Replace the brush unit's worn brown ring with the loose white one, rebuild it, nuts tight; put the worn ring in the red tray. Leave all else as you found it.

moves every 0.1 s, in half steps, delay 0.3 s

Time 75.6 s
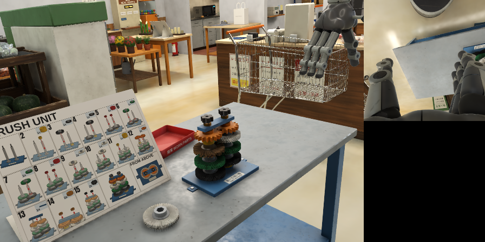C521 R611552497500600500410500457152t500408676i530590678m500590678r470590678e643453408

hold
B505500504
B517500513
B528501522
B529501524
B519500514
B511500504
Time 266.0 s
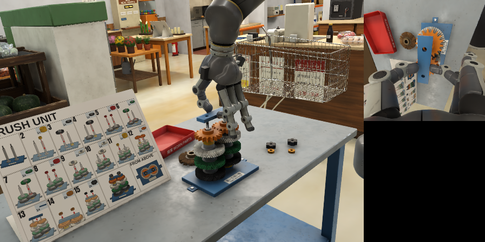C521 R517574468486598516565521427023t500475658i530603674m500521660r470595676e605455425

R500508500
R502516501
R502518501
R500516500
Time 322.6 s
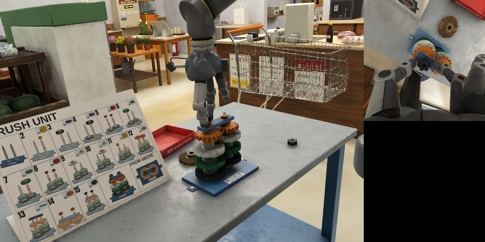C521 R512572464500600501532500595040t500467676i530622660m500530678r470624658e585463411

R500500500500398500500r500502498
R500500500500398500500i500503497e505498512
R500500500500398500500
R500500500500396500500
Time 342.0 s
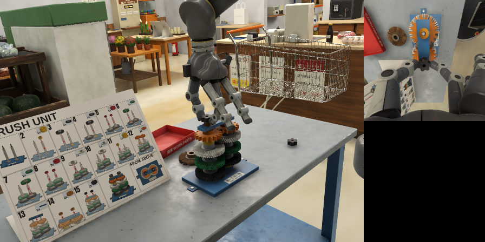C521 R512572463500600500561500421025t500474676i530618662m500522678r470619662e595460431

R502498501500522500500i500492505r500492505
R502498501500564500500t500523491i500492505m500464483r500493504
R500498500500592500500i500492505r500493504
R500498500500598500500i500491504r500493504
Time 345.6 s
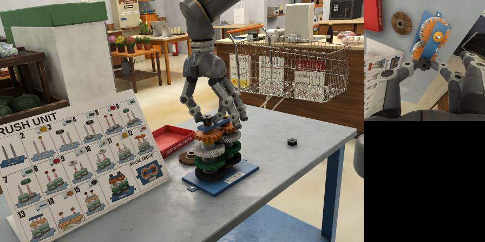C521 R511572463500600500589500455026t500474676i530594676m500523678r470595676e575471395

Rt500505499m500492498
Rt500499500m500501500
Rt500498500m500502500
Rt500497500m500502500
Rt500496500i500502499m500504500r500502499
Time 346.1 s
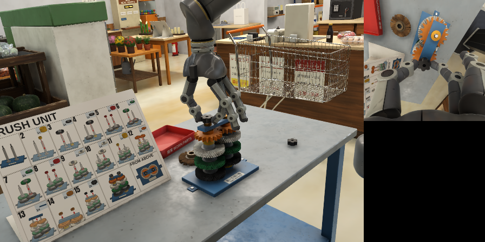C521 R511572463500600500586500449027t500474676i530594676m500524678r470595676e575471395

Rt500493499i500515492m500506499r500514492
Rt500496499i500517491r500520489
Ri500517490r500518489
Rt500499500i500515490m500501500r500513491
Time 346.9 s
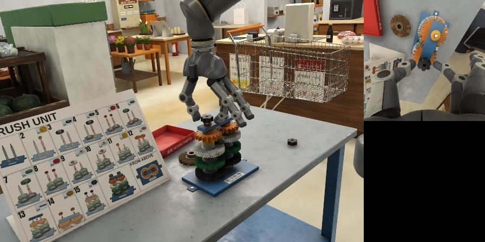C521 R511572463500600500585500447043t500466675i530614665m500532678r470615664e575471394

R568456540498448499500
R590482558498430499500
R600506564500420500500
R600528561500416500500
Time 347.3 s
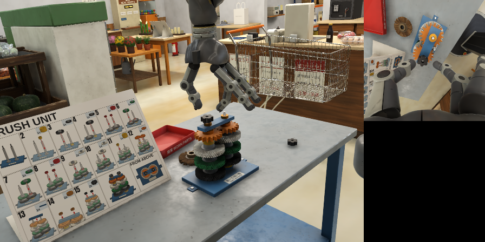C521 R515562465500600501590501456043t500466676i530624657m500532678r470625657e581466397

R598542557501416498500
R592554555501418498500
R585560551500420500500
R582560551500424500500
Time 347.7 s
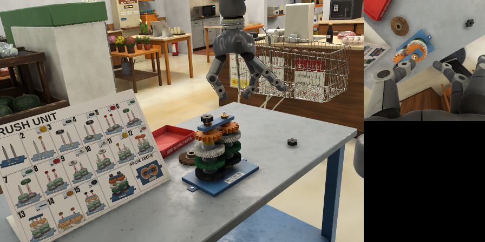C521 R536563479499600500599501514043t500466676i530624657m500532678r470625657e596457409

R580560550501424498500
R580558547501426498500
R579558546500428500500
R577558548500428500500
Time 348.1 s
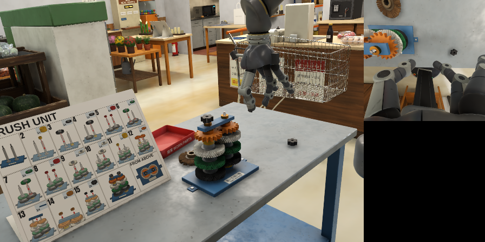C521 R553574489499600499577501563043t500466676i530624657m500532678r470625657e600456419

R577558548502428501500
R573558544502432501500
R562566538502444501500
R545568527503458500500e481526552
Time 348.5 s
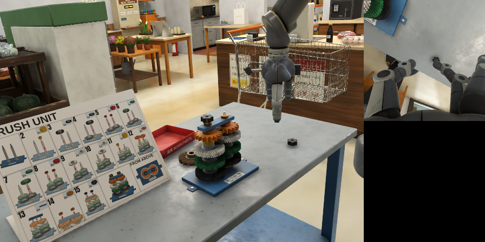C521 R573589501500600499524501597043t500466676i530624657m500532678r470625657e599458429

R523552513503478500500
R506530502
R500514500
hold
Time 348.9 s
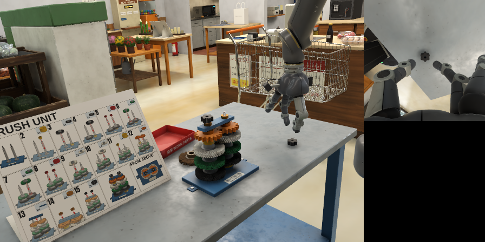C521 R586603509500600499481501598043t500466676i530624657m500532678r470625657e597462443

hold
R500498500500500500500
hold
hold
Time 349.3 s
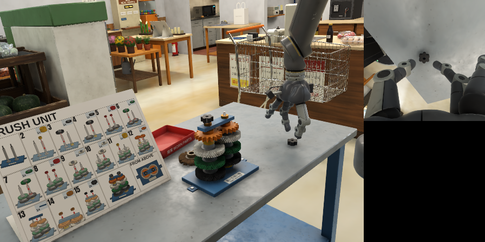C521 R587608510500600500478500598043t500466676i530624657m500532678r470625657e595464445

R500524500
R500546500
R500548500
R500532500
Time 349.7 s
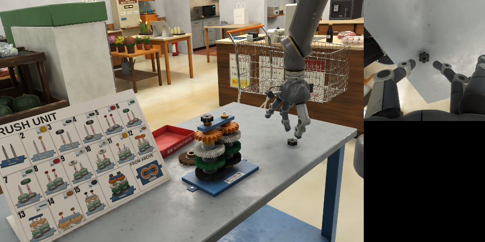C521 R587608510500600500478500598043t500466676i530624657m500532678r470625657e595464445

R501516498
hold
hold
hold
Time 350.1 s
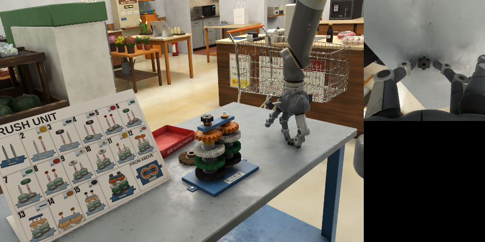C521 R587617510500600500478500598043t500466676i530624657m500532678r470625657e592469451

Rt500508500m500492500
Rt500501500m500498500
Rt500506499i500497503m500491498r500497503
Rt500504500i500501500m500495500r500500499
Rr500501499
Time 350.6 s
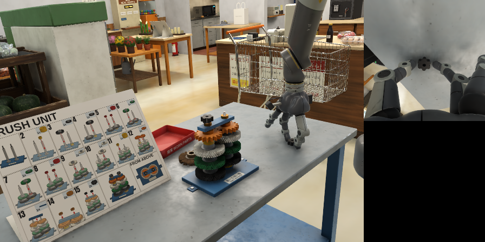C521 R587617510500600500478500598037t500469676i530624657m500529678r470625657e592469451

Rt500500501m500501501r500502498
Rt500503499i500499501m500493498r500499501
Rt500509497i500496504m500485494r500493506
Rt500513495i500491507m500479491
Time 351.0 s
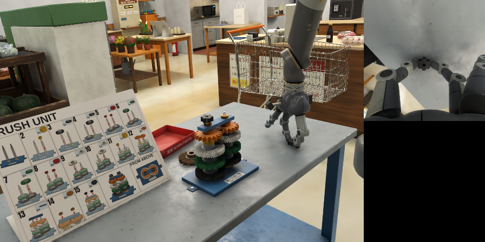C521 R587617510500600500478500598030t500472676i530624658m500525678r470623658e592469451

Ri500491507m500481493r500492506
Rt500514496i500492506m500480493r500492506
Ri500492506r500492506
Ri500492505r500492505
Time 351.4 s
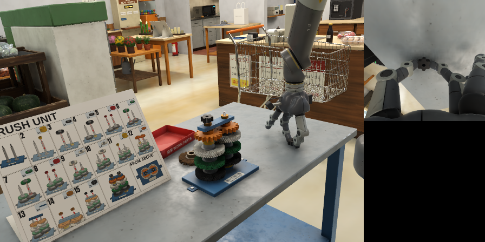C521 R587617510500600500478500598026t500473675i530618663m500522677r470619662e592469451

Ri500492505r500492505
Ri500493504r500492505
Ri500492504r500492505
R500484500i500493504r500492505
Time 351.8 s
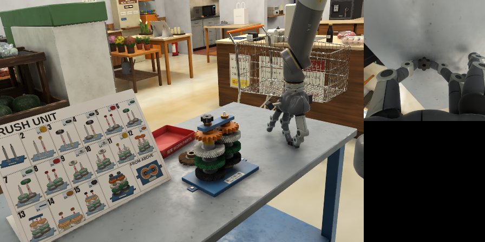C521 R587617510500600500478500598026t500474675i530608670m500523677r470609669e592469451

R500456500i500494503r500493503
R489430494500484500500i500495502
R477414487500456500500
R461410478498430499500i500497501r500498501
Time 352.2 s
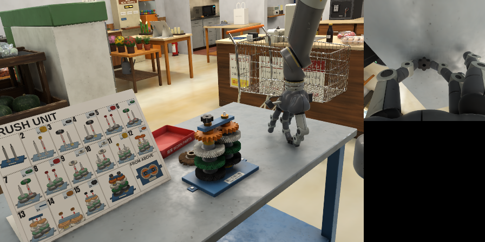C521 R587615510500600500478500598026t500474675i530600674m500523677r470600674e592468450

R450416472498410499500
R442420470498398499500
R440420469498394499500
R441420468498394499500
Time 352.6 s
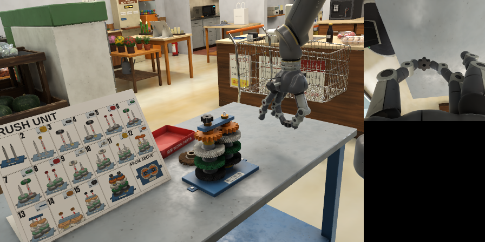C521 R580596506500600500443500582026t500474675i530595676m500523677r470596676e601460439

R443422469500394500500
R440428469500394500500
R437434467498394499500
R434446464498396499500
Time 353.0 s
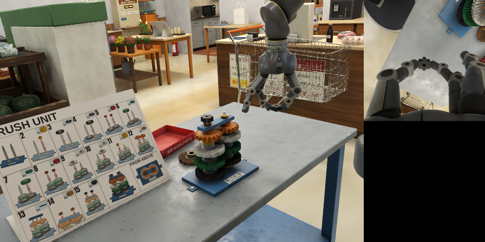C521 R569581500500600500403500526026t500474675i530595676m500523677r470595676e611454431

R429458460498396499500
R425472459498396499500
R422486459500396500500e472506500
R419498457499396502500e465508502
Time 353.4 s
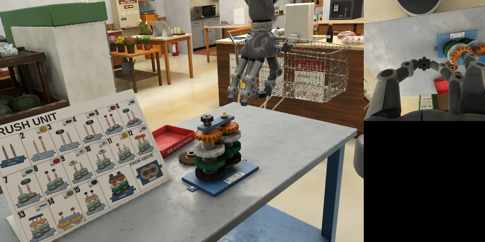C521 R554565492500600500420500440026t500474675i530595676m500523677r470595676e615453427

R417510453499396502500
R423516458500408500500
R440516466500428500500
R461510478499452502500
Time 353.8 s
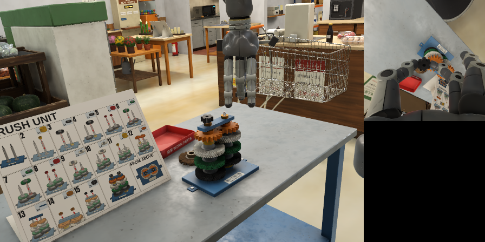C521 R537563482500600500489500401026t500474675i530595676m500523677r470595676e610454427

R485502490
hold
hold
hold
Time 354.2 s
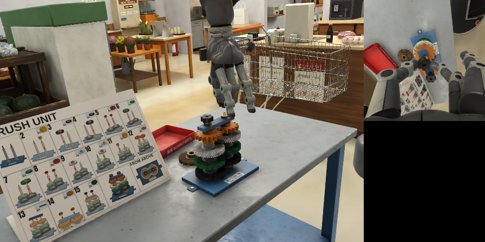C521 R525566475501600500536500407026t500474675i530595676m500523677r470595676e602456429

R500514503
R502526501
R500526500
R500516500
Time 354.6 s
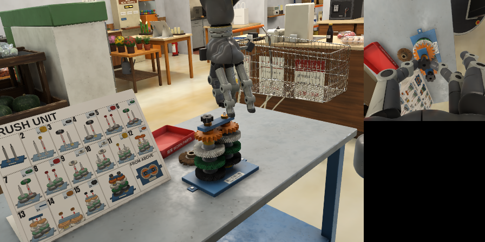C521 R525566475500600500535500406026t500474675i530595676m500523677r470595676e603456429

R500508500
hold
hold
R502502501500542500500
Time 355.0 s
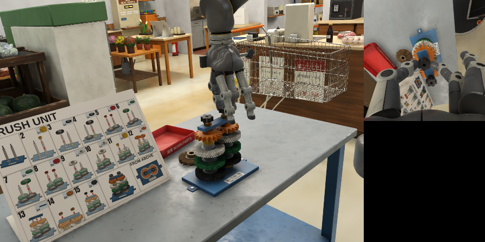C521 R525571475500600500535500406026t500474675i530595676m500523677r470595676e601457430

R502502501500584500500
R500502500500598500500
R500502500500600500500
R502502501500600500500
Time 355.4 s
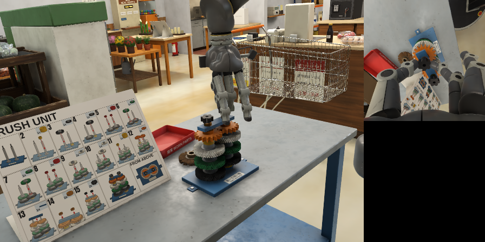C521 R525571475500600500514500401026t500474675i530595676m500523677r470595676e601457430

R500502500500600500500e490502484
R500502500500600500500
R500502500500598500500
R502502501500598500500
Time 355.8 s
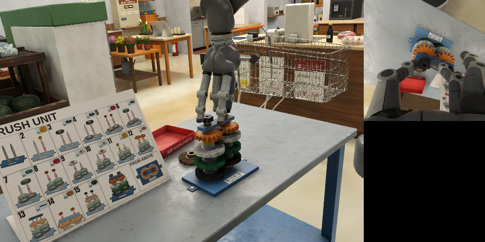C521 R525571475500600500441500419026t500474675i530595676m500523677r470595676e600457428

R502502501500600500500
R502502501500600500500
R502502501500600500500
R500502500500598500500e486504483
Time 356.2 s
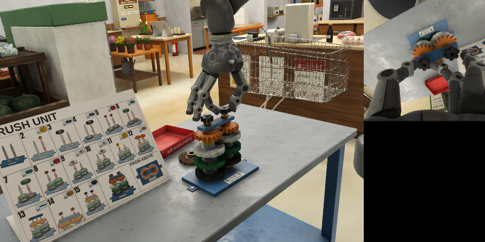C521 R525571475500600500402500482026t500474675i530595676m500523677r470595676e598458425

R500502500500600500500
R502502501500602500500
R502504501500604500500
R502504501500604500500
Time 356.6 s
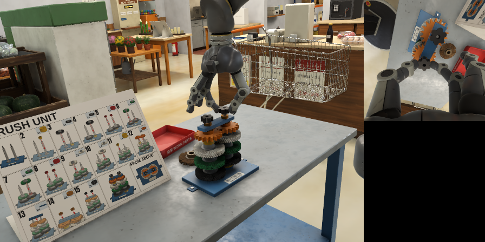C521 R525571475500600500416500555026t500474675i530595676m500523677r470595676e596458422

R500502500500604500500
R502504501500604500500
R502504501500602500500e482508478
R502504501500606500500
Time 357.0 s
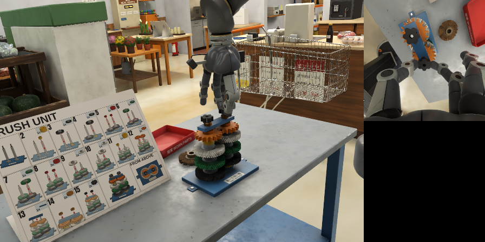C521 R525571475500600500481500598026t500474675i530595676m500523677r470595676e594459419

R500504500500608500500
R500504500500608500500
R502504501500608500500
R500504500500610500500e471516466
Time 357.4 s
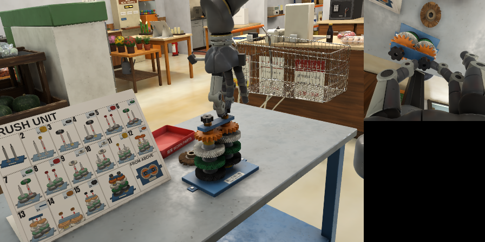C521 R525571476500600500558500581026t500474675i530595676m500523677r470595676e591460415

R500504500500612500500
R500504500500614500500
R502504501500614500500
R500504500500592500500
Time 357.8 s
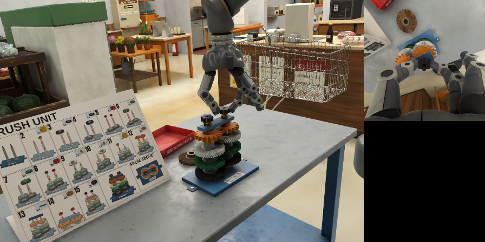C521 R525571475500600500599500511026t500474675i530595676m500523677r470595676e586462409

R500504500501546498500
hold
R502504501500500500500
hold
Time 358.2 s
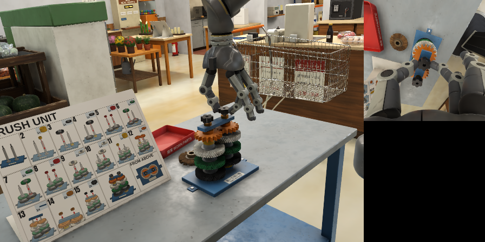C521 R525571475499600500581501441026t500474675i530595676m500523677r470595676e580467401

Rt500507498m500488496
Rt500501500m500499500
Rt500499500m500501500
R500504500t500497500m500502500
Rt500496500m500503500
Rt500496500m500503500
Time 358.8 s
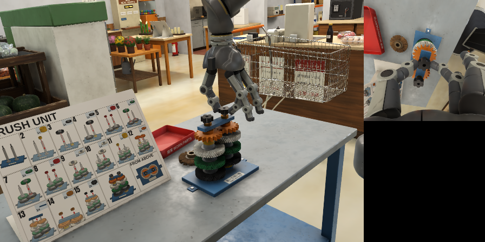C521 R525571475500600500579501439027t500473675i530595676m500524677r470595676e579467400

Rm500503500
Ri500514493m500503500r500514492
Rt500499500i500520489r500519489
Rt500499500i500522486m500502500r500520488
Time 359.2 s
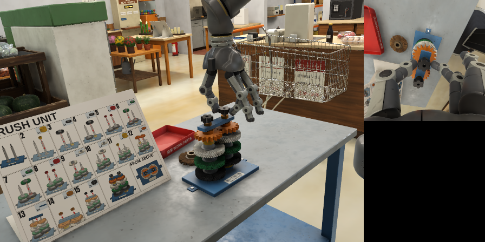C521 R525571475500600500580500440033t500470676i530595676m500526678r470595676e579468400

R500500500498478499500i500516489r500517488
R500500500498432499500i500511491r500511491
R500500503500398500500i500507494r500508494
R502498501500386500500
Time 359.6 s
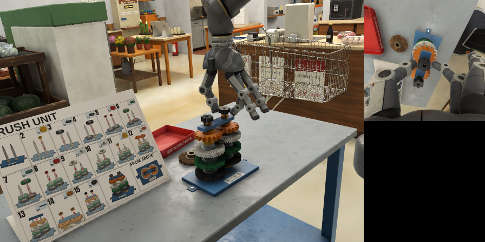C521 R525571475500600500580500440038t500468676i530612667m500530678r470612667e579468400

R500498500500386500500i500505496r500502498
R500500500499390502500
R500500500499392502500r500501499
R500498500500392500500i500501499r500503497
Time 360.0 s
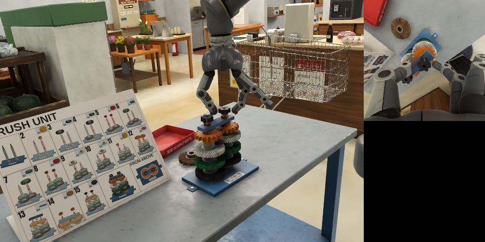C521 R525572476501600500600499503039t500468676i530620661m500530678r470624657e585463407

R500498500500392500500r500503497e516492518
R501500498500394500500r500504496
R503500500500396500500
R502500501500396500500r500505496
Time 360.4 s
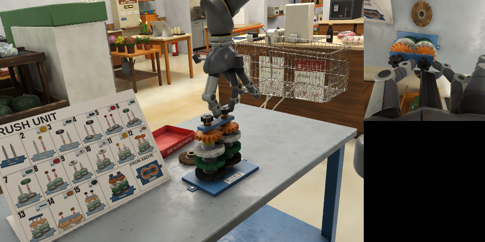C521 R525571476500600500564500577039t500468676i530625657m500530678r470621660e590460414

R500500500498396499500
R500500500498396499500r500504496
R500500500499398502500r500501499
R500500500499398502500
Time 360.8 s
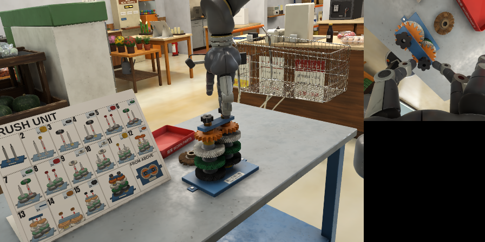C521 R525571476500600501488499599039t500468676i530625657m500530678r470621660e593459418

R500500500500400500500e504500508
R500500500500402500500
R500500500500402500500
R502498501500400500500
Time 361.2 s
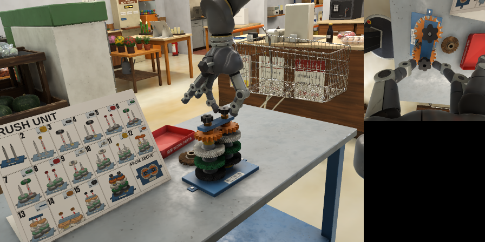C521 R525571475500600500427500568039t500468676i530625657m500530678r470625657e596458423

R500498500500400500500
R500500500500402500500
R500500500500402500500
R502500501500402500500
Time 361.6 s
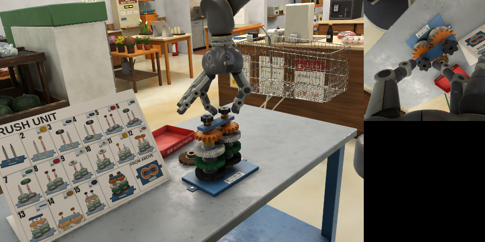C521 R525571475500600500401500488039t500468676i530625657m500530678r470625657e597458425

R500500500500402500500
R500500500500400500500
R499500502500410500500e502500504
R500500500500448500500
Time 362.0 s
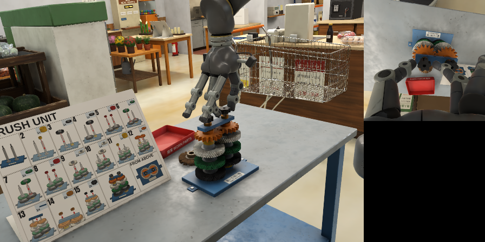C521 R525571475500600500436500423039t500468676i530625657m500530678r470624657e599458428

hold
hold
hold
R500500500500500500500t500505500m500492500
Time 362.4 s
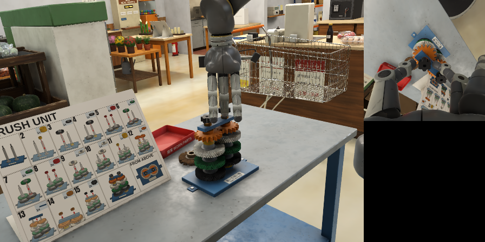C521 R525571475500600500493500400039t500468676i530625657m500530678r470624657e600458429

Rm500490500
Rm500496500
Rt500505500
Rt500501500m500499500
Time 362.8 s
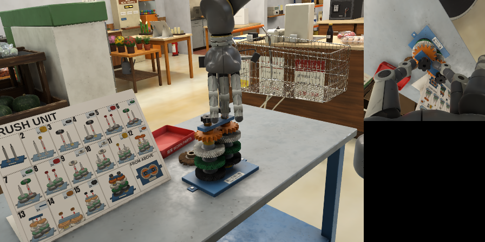C521 R525571475500600500493500400038t500468676i530625657m500529678r470624657e600458429

Rt500505498i500497502m500489497r500497502
Rt500510497i500493506m500481494r500494505
Rt500513495i500493506m500476491r500493506
Ri500492506m500478492r500492506
Rt500514496i500492506m500478492r500492506
R502500501500526500500i500492506r500492506
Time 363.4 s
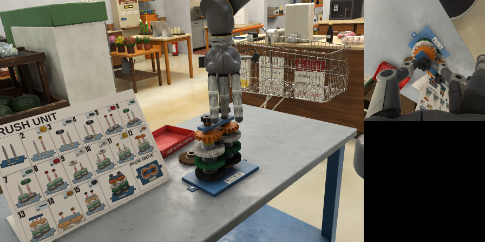C521 R525571475500600500493500400028t500473676i530623658m500524678r470623659e600458429

R502500501500568500500i500492505r500492505
R502500501500594500500i500492505r500492505
R502500501500600500500i500492505m500477491r500492505
R500500500501600498500i500492505r500492505
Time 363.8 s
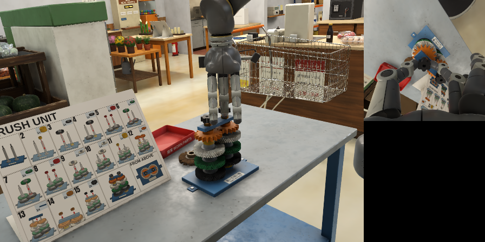C521 R525572475500600500485500401026t500474675i530613667m500523678r470613666e600458429

R500500500501600498500i500492504r500492504
R502500501500600500500
R502500501500600500500e490500484
R502500501500600500500i500497501r500496501
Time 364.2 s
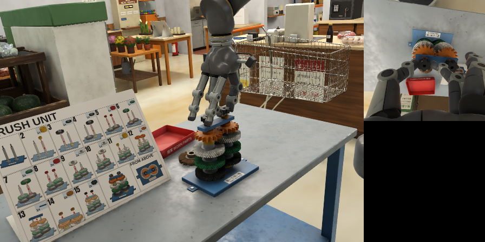C521 R525572475500600500422500437026t500474676i530603673m500523678r470603673e598458427

R502500501500598500500
R502500501500598500500
R502500501500600500500
R502500501500602500500
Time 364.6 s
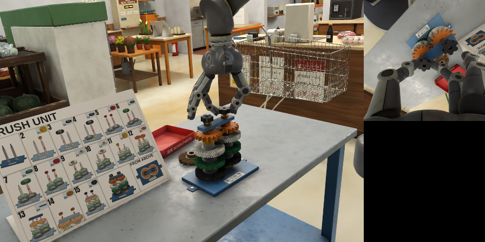C521 R525572475500600500400500509026t500474676i530597675m500523678r470597675e596458424

R502500501500604500500e488504480
R500500500500604500500
R500500500500604500500
R502500501500604500500
